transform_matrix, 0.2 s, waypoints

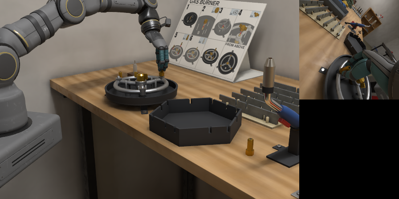R 503 -277 943, 1 0 -100, -79 -62 -1, 13, tips 13 27 104, 18 54 105, 4 51 105. Base. Camera -659 -649 1255, 89 32 -33, 33 -94 -2
matrix: 0.617 -0.787 0.007 0.503 -0.787 -0.617 0.002 -0.277 0.003 -0.006 -1.000 0.943; gripper: 0.013; thumb: 0.013 0.027 0.104; index: 0.018 0.054 0.105; middle: 0.004 0.051 0.105
base: 0.000 0.000 0.000

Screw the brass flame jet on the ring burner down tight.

matrix: 0.784 -0.621 0.006 0.502 -0.621 -0.784 0.003 -0.277 0.002 -0.006 -1.000 0.944; gripper: 0.015; thumb: 0.013 0.026 0.104; middle: 0.004 0.053 0.105
